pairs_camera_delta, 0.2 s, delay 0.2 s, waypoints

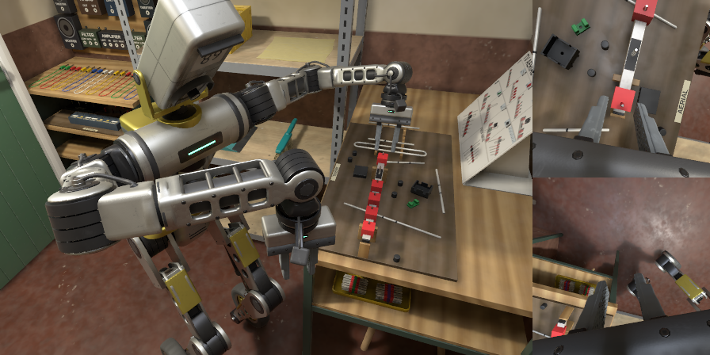R 57 161 661, 5 79 61, -98 15 -11, 35. L 348 -90 1092, -6 94 33, -95 -16 28, 35. Base. Camera 1547, -5 -79 -61

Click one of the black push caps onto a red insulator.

R: position x=-1 y=+1 z=+0 | L: position x=+9 y=+15 z=-52 rotation rx=+7.0 ry=-13.5 rz=-12.2 grip=-5 | base forward=+0 left=+0 turn_left=+0.0
